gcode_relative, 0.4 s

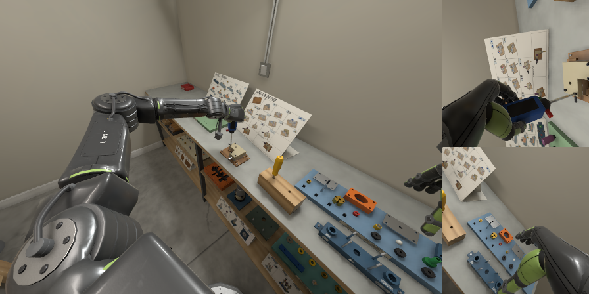R 456 -192 315, 0 0 -100, 100 0 0, 96, tips 15 -12 123, 21 106 124, 4 106 125, -13 107 122, -28 104 102. L 664 381 225, 60 52 -60, -64 77 4, 36, tips 14 -20 124, 21 -70 125, 5 -70 125, -13 -70 122, -27 -69 109. Base. Head 36 40. Camera 92 50 598, 62 45 -64, 58 -81 0

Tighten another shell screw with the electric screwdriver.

T1 G91 G1 X0.3 Y-0.4 Z-0.2
T2 G91 G1 X0.4 Y-0.5 Z-2.7 A0.0 B0.0 C0.0 S20.4
